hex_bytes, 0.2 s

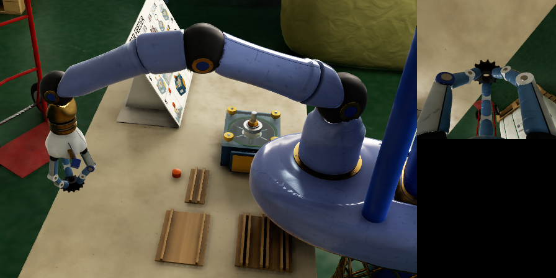R -290 886 973, 0 100 -1, -100 0 7, 24, tips 0 -20 145, 17 10 145, -17 10 145. Base. Camera 980, 3 61 79, 100 -4 0

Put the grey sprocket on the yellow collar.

7FF7FF79B8057F77FFF04800800800800800800800800800800800800
